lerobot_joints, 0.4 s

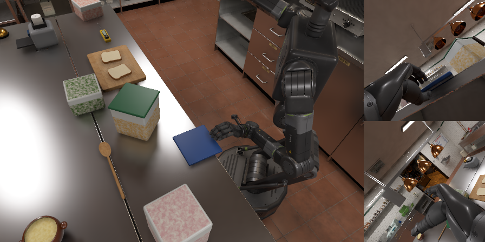R joints 104 20 -52 116 -135 69 -33, 375 105 620, 17 99 0, 99 -17 3, 96, tips 15 -12 123, 21 106 124, 4 106 125, -13 107 122, -28 104 102. L joints -21 22 -43 104 -111 -98 104, 269 267 13, 69 69 -24, -17 -17 -97, 28, tips 15 -25 124, 21 -69 125, 4 -69 125, -12 -68 122, -28 -71 109. Torso joints 376. Camera 191 996 956, 20 -62 -76, -95 -31 1
{"right_j1.pos": 103.9, "right_j2.pos": 19.6, "right_j3.pos": -52.4, "right_j4.pos": 115.7, "right_j5.pos": -134.7, "right_j6.pos": 69.1, "right_j7.pos": -32.7, "right_grip.pos": 100, "right_thumb_x.pos": 14.9, "right_thumb_y.pos": -12.0, "right_thumb_z.pos": 123.1, "right_index_x.pos": 21.1, "right_index_y.pos": 105.6, "right_index_z.pos": 124.2, "right_middle_x.pos": 3.9, "right_middle_y.pos": 106.3, "right_middle_z.pos": 125.3, "right_ring_x.pos": -12.5, "right_ring_y.pos": 106.7, "right_ring_z.pos": 121.6, "right_little_x.pos": -28.1, "right_little_y.pos": 104.3, "right_little_z.pos": 102.2, "left_j1.pos": -20.8, "left_j2.pos": 22.2, "left_j3.pos": -43.0, "left_j4.pos": 103.6, "left_j5.pos": -111.0, "left_j6.pos": -98.2, "left_j7.pos": 104.5, "left_grip.pos": 30, "left_thumb_x.pos": 15.2, "left_thumb_y.pos": -25.3, "left_thumb_z.pos": 124.3, "left_index_x.pos": 21.0, "left_index_y.pos": -68.8, "left_index_z.pos": 125.0, "left_middle_x.pos": 4.2, "left_middle_y.pos": -68.8, "left_middle_z.pos": 124.8, "left_ring_x.pos": -12.4, "left_ring_y.pos": -68.2, "left_ring_z.pos": 121.6, "left_little_x.pos": -27.8, "left_little_y.pos": -70.9, "left_little_z.pos": 109.4, "t1.pos": 375.6}

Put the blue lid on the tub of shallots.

{"right_j1.pos": 103.9, "right_j2.pos": 19.6, "right_j3.pos": -52.4, "right_j4.pos": 115.7, "right_j5.pos": -134.7, "right_j6.pos": 69.1, "right_j7.pos": -32.7, "right_grip.pos": 100, "right_thumb_x.pos": 14.9, "right_thumb_y.pos": -12.0, "right_thumb_z.pos": 123.1, "right_index_x.pos": 21.1, "right_index_y.pos": 105.6, "right_index_z.pos": 124.3, "right_middle_x.pos": 3.9, "right_middle_y.pos": 106.3, "right_middle_z.pos": 125.3, "right_ring_x.pos": -12.6, "right_ring_y.pos": 106.7, "right_ring_z.pos": 121.6, "right_little_x.pos": -28.2, "right_little_y.pos": 104.3, "right_little_z.pos": 102.2, "left_j1.pos": -20.6, "left_j2.pos": 22.5, "left_j3.pos": -42.7, "left_j4.pos": 103.5, "left_j5.pos": -110.4, "left_j6.pos": -98.0, "left_j7.pos": 104.7, "left_grip.pos": 18, "left_thumb_x.pos": 15.3, "left_thumb_y.pos": -31.5, "left_thumb_z.pos": 124.3, "left_index_x.pos": 20.9, "left_index_y.pos": -62.4, "left_index_z.pos": 125.1, "left_middle_x.pos": 4.2, "left_middle_y.pos": -62.4, "left_middle_z.pos": 124.9, "left_ring_x.pos": -12.4, "left_ring_y.pos": -60.0, "left_ring_z.pos": 121.7, "left_little_x.pos": -27.9, "left_little_y.pos": -61.6, "left_little_z.pos": 109.4, "t1.pos": 375.7}
